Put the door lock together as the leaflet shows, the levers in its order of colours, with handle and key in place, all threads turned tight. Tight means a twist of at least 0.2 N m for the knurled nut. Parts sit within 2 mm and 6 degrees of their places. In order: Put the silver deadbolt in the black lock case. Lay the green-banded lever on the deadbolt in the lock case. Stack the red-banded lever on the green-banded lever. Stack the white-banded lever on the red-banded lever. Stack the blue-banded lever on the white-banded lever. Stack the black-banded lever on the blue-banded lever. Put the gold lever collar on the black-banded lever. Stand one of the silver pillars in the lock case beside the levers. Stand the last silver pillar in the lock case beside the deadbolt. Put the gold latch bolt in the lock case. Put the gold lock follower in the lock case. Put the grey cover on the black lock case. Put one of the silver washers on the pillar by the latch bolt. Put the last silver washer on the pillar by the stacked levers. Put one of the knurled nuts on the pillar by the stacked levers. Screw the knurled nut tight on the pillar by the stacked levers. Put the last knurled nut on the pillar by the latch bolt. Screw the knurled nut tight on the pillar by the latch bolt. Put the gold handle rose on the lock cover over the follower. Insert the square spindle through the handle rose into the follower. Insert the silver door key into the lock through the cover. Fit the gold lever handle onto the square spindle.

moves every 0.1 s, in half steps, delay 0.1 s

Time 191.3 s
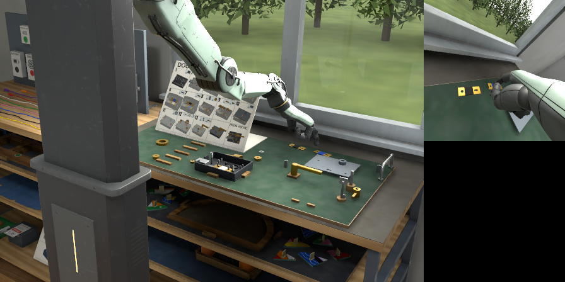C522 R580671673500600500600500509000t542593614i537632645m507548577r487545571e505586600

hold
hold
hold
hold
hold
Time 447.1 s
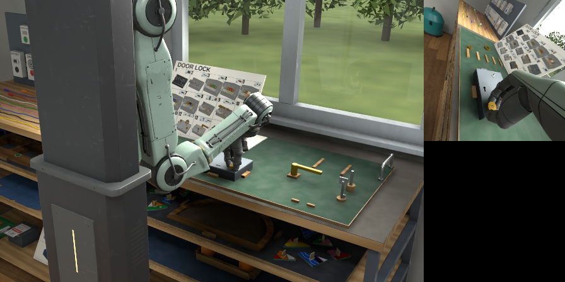C522 R520668622500600500473500596014t519538648i531573651m507569649r487551568e471637544

R502500499500536500500
R501500497499538498500
R501500497501538497500
R501500497501536497500
R501500497500534500500
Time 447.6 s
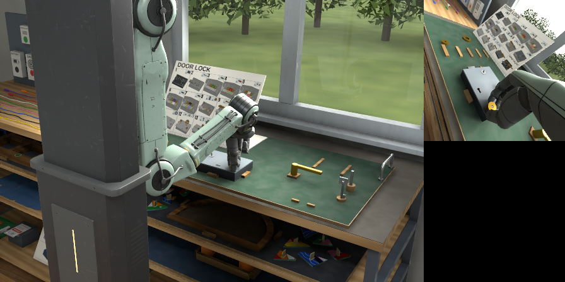C522 R520668622500600501508499600014t519538648i531573651m507569649r487552568e463637538

R501500497500522500500
hold
hold
R499500498499516498500
R499500498499532498500
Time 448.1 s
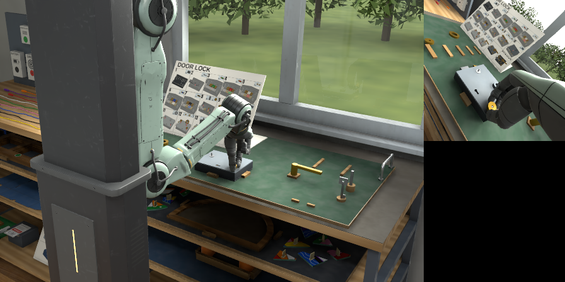C522 R520668622500600501523499597014t519538648i531573651m507569649r487552568e459637535

R499498498500536500500
R499500498500536500500
R499500498500536500500
R497498499500536500500
R497500499499536498500
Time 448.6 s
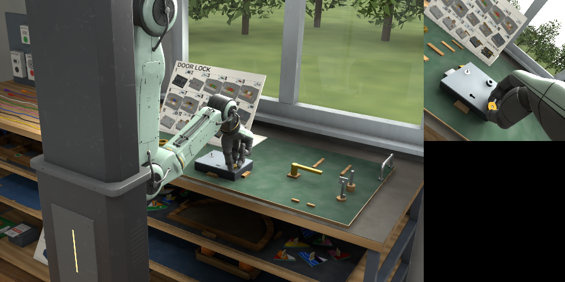C522 R520668622500600501551499586014t519538648i530573651m507569649r487552568e456637530

R497500499499534498500
R497498499500522500500
hold
hold
R498498501498514501500
